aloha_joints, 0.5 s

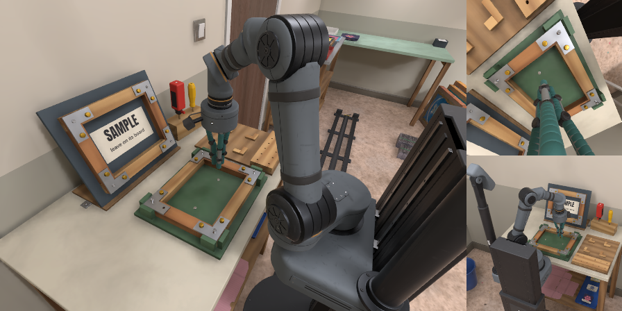R joints -64 95 15 107 -19 67 33, 406 -31 90, 0 -1 -100, -99 -12 0, 11. Torso joints 699. Base. Camera 124 487 582, 32 -72 -62, -89 -46 7
[-1.108, 1.657, 0.266, 1.875, -0.330, 1.169, 0.582, 0.09, 0.699, 0.000, 0.000, 0.000]

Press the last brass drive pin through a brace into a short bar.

[-1.232, 1.426, 0.306, 1.814, -0.330, 1.197, 0.923, 0.00, 0.699, 0.000, 0.000, 0.000]
